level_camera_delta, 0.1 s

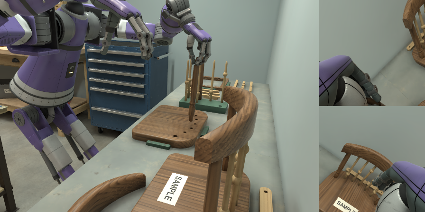R -78 80 583, 0 100 -1, 93 0 -36, 96, tips 15 -12 123, 21 106 124, 4 106 125, -13 107 122. L 142 152 898, 0 100 0, -81 0 58, 5, tips 15 -35 124, 23 -52 125, 6 -57 125, -10 -43 56. Base. Camera 448, 1 35 94, 100 -2 0

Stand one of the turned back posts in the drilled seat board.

R500500500500500500500 L473500463500500500495t500491497i499503499m500505498r500500500 B500500500
